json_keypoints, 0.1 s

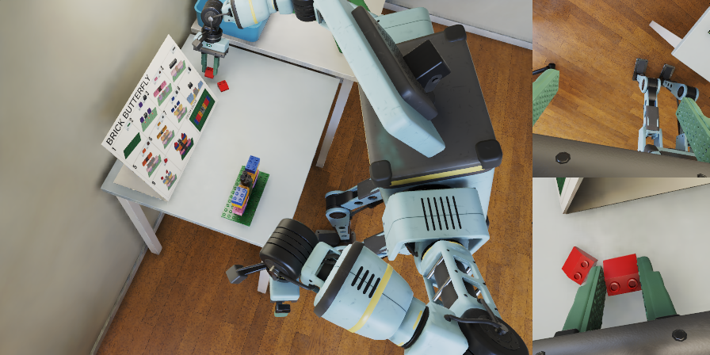R 570 -482 801, 10 31 -94, 95 -32 -1, 30. L 385 355 1176, 0 0 -100, 0 -100 0, 110. Base. Camera 458 553 2023, -6 -45 -89, -100 2 5
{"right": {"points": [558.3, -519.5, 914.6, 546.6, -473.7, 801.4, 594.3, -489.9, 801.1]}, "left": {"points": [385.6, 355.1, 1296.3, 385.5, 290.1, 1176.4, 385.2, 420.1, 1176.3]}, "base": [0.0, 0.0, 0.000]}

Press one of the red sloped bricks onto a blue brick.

{"right": {"points": [533.0, -492.8, 931.5, 527.3, -448.6, 818.6, 562.6, -460.6, 818.2]}, "left": {"points": [385.8, 355.1, 1296.2, 385.6, 290.1, 1176.3, 385.4, 420.1, 1176.2]}}
